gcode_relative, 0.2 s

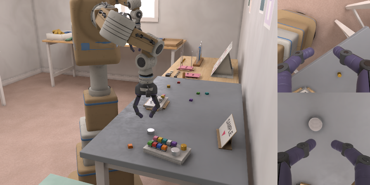R 149 -441 922, 0 1 -100, -98 22 0, 25, tips 0 -21 146, 0 20 146. L 305 320 1062, 0 1 -100, 94 33 0, 32, tips 0 24 147, 0 -24 147. Base. Camera -132 -1377 1378, 24 91 -34, 97 -26 -1

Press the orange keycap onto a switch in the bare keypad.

T1 G91 G1 X-32.8 Y-38.8 Z0.1 A0.2 B0.1 C3.3 S25.4
T2 G91 G1 X0.0 Y0.0 Z0.0 A0.0 B0.0 C0.0 S31.9
